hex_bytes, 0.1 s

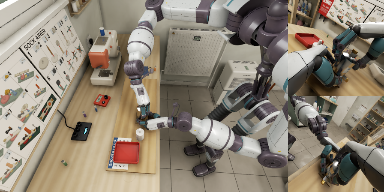R 5 745 574, 1 100 0, 26 0 -97, 56, tips 21 13 153, 30 87 155, 6 91 155. L 5 809 568, -56 46 68, 77 0 63, 32, tips 22 -23 153, 21 -95 154, 8 -56 79. Camera 850, 1 74 68, 100 -1 0

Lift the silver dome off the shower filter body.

8047FD7FD8027FD66AB2580D8A17E180079C7E78007CA7F1800800800800800800DB6800800800800800800800800800
